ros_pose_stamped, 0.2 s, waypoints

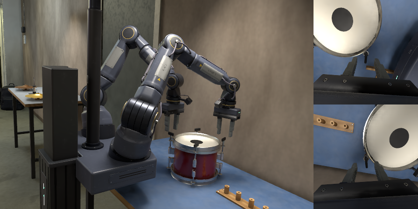R 519 -221 224, 0 0 -100, -28 96 0, 46. L 348 -43 222, 0 0 -100, -99 -11 0, 46. Base. Camera -455 -999 575, 58 79 -19, 81 -59 6
right_pose: {position: {x: 0.5193, y: -0.2212, z: 0.2240}, orientation: {x: -0.141, y: 0.990, z: 0.002, w: 0.001}}
right_gripper: {position: 0.0458}
left_pose: {position: {x: 0.3476, y: -0.0430, z: 0.2216}, orientation: {x: -0.746, y: 0.666, z: 0.003, w: 0.001}}
left_gripper: {position: 0.0458}
base: {forward: 0.0000, left: 0.0000, turn_left: 0.000}

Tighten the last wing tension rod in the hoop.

right_pose: {position: {x: 0.4902, y: -0.2575, z: 0.2750}, orientation: {x: -0.247, y: 0.969, z: 0.002, w: 0.001}}
right_gripper: {position: 0.0999}
left_pose: {position: {x: 0.3467, y: -0.0072, z: 0.2730}, orientation: {x: -0.814, y: 0.581, z: 0.002, w: 0.000}}
left_gripper: {position: 0.0942}
base: {forward: 0.0006, left: 0.0005, turn_left: -0.001}
